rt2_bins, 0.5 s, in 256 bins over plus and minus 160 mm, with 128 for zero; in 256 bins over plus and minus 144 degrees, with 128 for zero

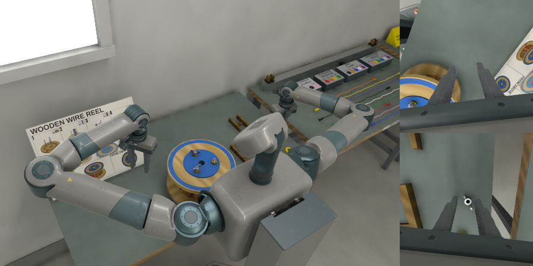R 474 -582 896, -1 1 -100, -19 -98 -1, 39. L 453 214 1069, 0 0 -100, 78 63 0, 48. Base. Camera -363 559 2115, 57 -43 -69, -54 -84 8

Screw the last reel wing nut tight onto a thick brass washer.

0 128 128 127 128 128 128 178 128 128 128 128 128 128 160 128 128 128
